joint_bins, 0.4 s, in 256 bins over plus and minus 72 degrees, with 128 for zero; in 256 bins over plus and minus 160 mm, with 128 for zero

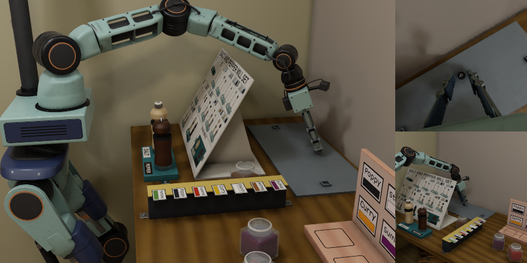R joints 156 -75 126 61 63 46 -14, 778 -31 51, 37 -10 -92, -26 -97 1, 38. Torso joints 374. Base. Camera 235 -1287 599, 13 92 -36, 99 -14 -1

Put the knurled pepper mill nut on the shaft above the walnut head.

130 124 129 124 129 127 129 70 128 128 128 128
